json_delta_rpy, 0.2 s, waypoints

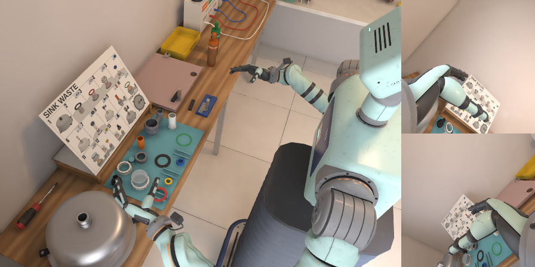R 358 -312 1099, 47 87 13, 88 -45 -14, 81, tips 13 -10 103, 18 89 104, 3 90 105. L 486 260 1141, 43 -90 9, -90 -43 0, 81, tips 13 10 103, 18 -89 104, 3 -89 105. Base. Camera 233 595 1839, 18 -61 -77, -93 -35 6

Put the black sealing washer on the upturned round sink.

{"right": {"position": {"x": -0.1, "y": 0.0, "z": 1.0}, "rotation": {"roll": 0.0, "pitch": -0.1, "yaw": 0.0}}, "left": {"position": {"x": 0.3, "y": 0.2, "z": 0.9}, "rotation": {"roll": -0.1, "pitch": -0.1, "yaw": 0.0}}}
